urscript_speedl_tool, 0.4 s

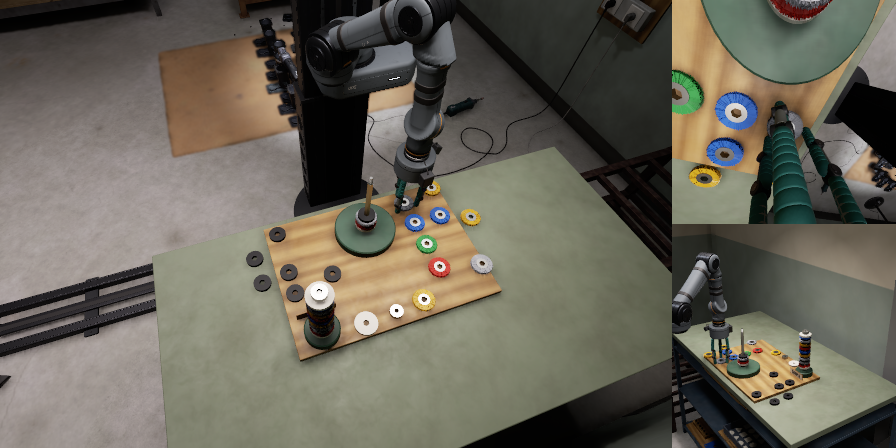R 205 886 676, 0 100 0, -99 0 11, 56. Base. Camera 914, 0 83 56, 100 0 0

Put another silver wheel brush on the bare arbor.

speedl(in_tool([0.009, 0.007, -0.100, 0.02, 0.00, -0.02]), a=5)
rq_move(154)
set_base([0.000, 0.000, 0.000])
